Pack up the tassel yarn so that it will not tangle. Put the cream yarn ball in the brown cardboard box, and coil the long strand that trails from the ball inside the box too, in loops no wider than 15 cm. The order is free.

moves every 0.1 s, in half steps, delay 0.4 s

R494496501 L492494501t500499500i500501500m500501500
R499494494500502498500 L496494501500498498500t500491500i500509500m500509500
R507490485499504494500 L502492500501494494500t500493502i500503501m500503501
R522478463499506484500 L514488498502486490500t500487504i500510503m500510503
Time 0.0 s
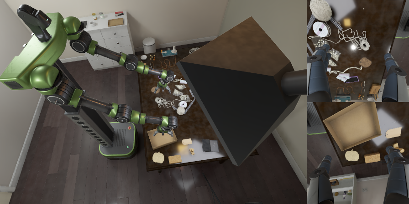C557 R490800363500600500600500500126t500425646i512574647m488574647e426714369 L492800474500600500400500500126t500575645i512426647m488426647e432705479

R536464439496510475500 L527484496505478485500t500497499i500504499m500504499
R544448418495514467500 L542478493506470479500t500500498i500502499m500502499
R544436404494518461500 L548476492506466475500t500502497i500500498m500500498
R537428397493518458500 L550472490504462474500t500499500i500501500m500501500
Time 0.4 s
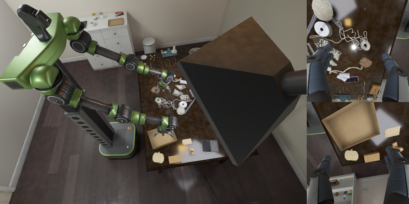C557 R491800362502600500600498499126t500425646i512574647m488574647e426714368 L493800473502600500400502498120t500568647i512431647m488431647e432705479

R529422395493518458500 L552470492504462474500t500487503i500511502m500511502
R521416396490518460500 L550468492502460476500t500498500i500502500m500502500
R513412397490518460500 L548466492500460476500t500494501i500504501m500504501
R504410399488518462500 L546464491498458477500t500505498i500497499m500497499
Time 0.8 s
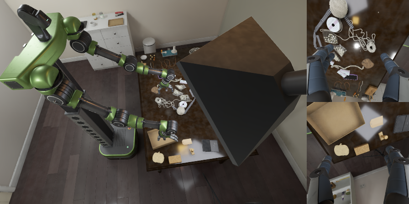C557 R500790346523597496597477490126t500425646i512574647m488574647e419721362 L502797472514599506404515479113t500565646i512436647m488436647e430709479

R496408402488518462500 L542464489495458479500i500497499m500497499
R485404404486518463500 L540460488495458479500
R477402407486518463500 L538460488493458481500
R468400412485518465500 L536458488491458480500
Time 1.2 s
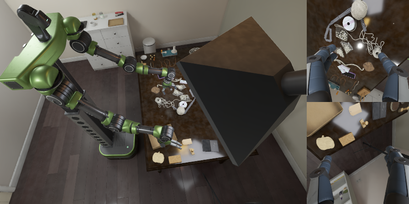C557 R504776328544589488587455482126t500425646i512574647m488574647e411727357 L512792471526596511414528457102t500559647i512440648m488440648e429710479

R461398417485516465500 L533458487491458482500
R454398421485516467500 L531456487488458484500
R447396426483516467500 L529454485486458486500
R440398433483516469500 L527452484484458485500
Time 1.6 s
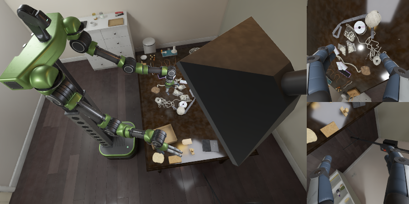C557 R502760312560577476574436478126t500425646i512574647m488574647e404731353 L519785469533593515431535437109t500563646i512437647m488437647e427712478

R433398438483516469500 L523452484482458487500
R430400446483516471500 L521452481482460489500
R429402452482516473500 L520452479480460489500
R437418461486512477500 L516450478477460490500
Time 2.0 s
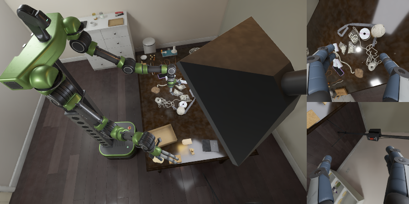C557 R494742299570562464558421478126t500425646i512574647m488574647e397735351 L525778466537591517452535420109t500563646i512437647m488437647e426713478

R452438474489510482500 L514450478475460492500
R470462485 L512448476473462491500
L512448474473464493500
R492492499 L510446473470464495500
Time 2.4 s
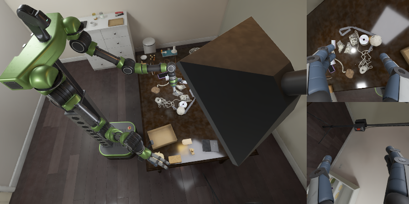C557 R483726290575546453543412482126t500425646i512574647m488574647e391738350 L529770462539591516474527407109t500563646i512437647m488437647e425715478

L509444471470464495500
L505444470468466497500
L501442468468468497500
L499442467466470498500
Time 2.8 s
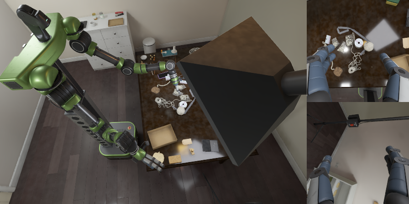C557 R480722287576541450539409483126t500425646i512574647m488574647e389738349 L531762458539592510496513401109t500563646i512437647m488437647e424716478

R497498504 L499444467466472498500
L498452473472476499500
L497464479478482498500
L498476489486490500500
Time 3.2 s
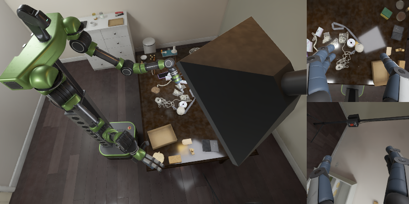C557 R479722287576541450539409483126t500425646i512574647m488574647e389738349 L532752452539592501516495401109t500563646i512437647m488437647e423718477

L497488495
hold
hold
hold
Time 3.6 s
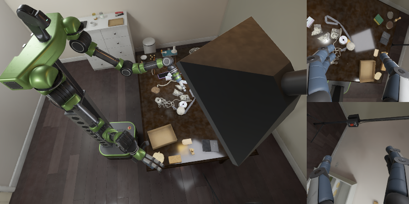C557 R479722287576541450539409483126t500425646i512574647m488574647e389738349 L532746447540591493527481406109t500563646i512437647m488437647e421719477

hold
hold
R495494503 L495498505
R495494505
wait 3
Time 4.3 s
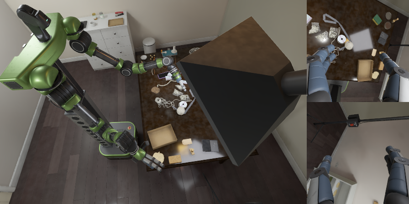C557 R479722287576541450539409483126t500425646i512574647m488574647e389738349 L532745447540591492527480406109t500563646i512437647m488437647e422719477

hold
R496500501
R496506501e502508500 L496504501e502504498
R496514501e502516500 L496514501e502514498
R498524502e502528500 L496526501e502526498
R498534502e502538500 L498536502e504536501
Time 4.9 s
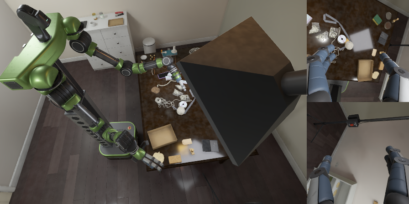C557 R479721288576541450539409483126t500425646i512574647m488574647e389738350 L532745448540591492527480406109t500563646i512437647m488437647e421719477

R500546502e502546500 L498546502e504544501
R497556504e500554502 L497556504e502550500
R497564504e495558505 L497564504e500554500
R497562504e497558504 L497564504e500554500
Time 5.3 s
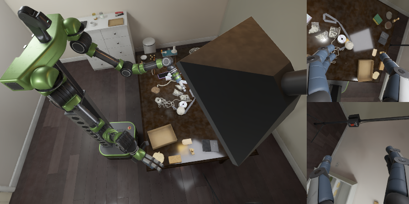C557 R479724288576541450539409483126t500425646i512574647m488574647e389742350 L532748447540591492527480406109t500563646i512437647m488437647e421723477

R498556502e500556502 L498558502e502552500
R498552502e502554500 L498552502e504550499
R498550502e502554500 L498550502e504550499
R498552502e502554500 L498552502e502552498
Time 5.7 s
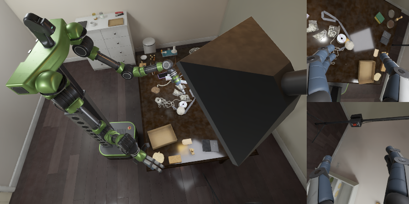C557 R479734288576541450539409483126t500425646i512574647m488574647e388752350 L532758447540591492527480406109t500563646i512437647m488437647e421732477

R498554502e502554500 L498554502e502552500
R498552502e502554500 L498552502e502552500
R498552502e502554500 L498554502e502552500
R497550504e502554500 L497552504e502552500
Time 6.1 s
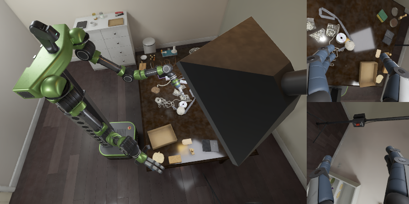C557 R479744288576541450538409483126t500425646i512574647m488574647e388761350 L532767447540591492527480406109t500563646i512437647m488437647e421741477

R497552504e502554500 L497554504e502552500
R497550504e502554500 L497552504e502552500
R498554502e500554500 L498552502e502552498
R498552502e502554500 L498550502e502552498
